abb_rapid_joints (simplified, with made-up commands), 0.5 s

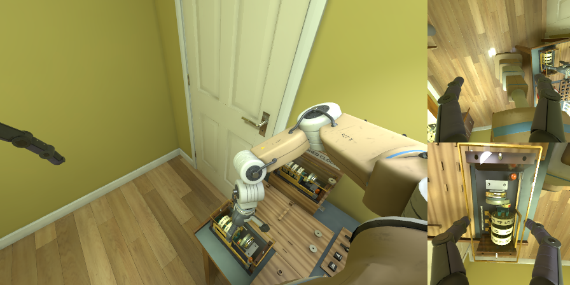R joints 75 38 -115 111 -61 -23 57, 283 -266 96, 0 0 -100, -21 98 0, 99, tips 0 -60 147, 0 55 147. L joints 148 3 -132 80 -68 62 -113, 400 160 530, 0 0 -100, 0 -100 0, 126, tips 0 75 146, 0 -74 147. Torso joints 667. Base. Head -30 40. Camera 90 -44 738, 66 -38 -65, -50 -87 0
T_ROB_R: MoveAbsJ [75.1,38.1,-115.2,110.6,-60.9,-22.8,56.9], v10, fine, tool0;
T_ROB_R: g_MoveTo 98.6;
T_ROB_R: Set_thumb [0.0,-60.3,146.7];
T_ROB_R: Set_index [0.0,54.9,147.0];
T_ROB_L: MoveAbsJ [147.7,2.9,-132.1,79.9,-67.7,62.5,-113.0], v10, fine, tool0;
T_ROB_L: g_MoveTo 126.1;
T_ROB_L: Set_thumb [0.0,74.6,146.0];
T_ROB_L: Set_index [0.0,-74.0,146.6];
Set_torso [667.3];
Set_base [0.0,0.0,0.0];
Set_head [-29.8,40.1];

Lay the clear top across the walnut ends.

T_ROB_R: MoveAbsJ [74.6,37.9,-115.3,110.0,-60.4,-23.1,56.4], v10, fine, tool0;
T_ROB_R: g_MoveTo 83.6;
T_ROB_R: Set_thumb [0.0,-47.9,147.9];
T_ROB_R: Set_index [0.0,36.1,147.1];
Set_base [0.1,0.0,0.0];
Set_head [-29.7,40.1];
